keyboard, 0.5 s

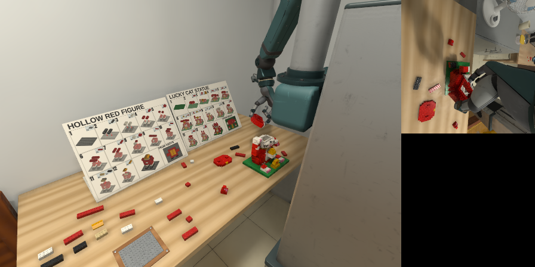R 246 343 765, -54 80 -26, 84 50 -20, 37, tips 15 11 125, 16 80 125, 6 45 63. Base. Camera 533, -1 47 88, 100 3 0

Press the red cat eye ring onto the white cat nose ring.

> d16 f17 s42 k11 e30 l21 x15
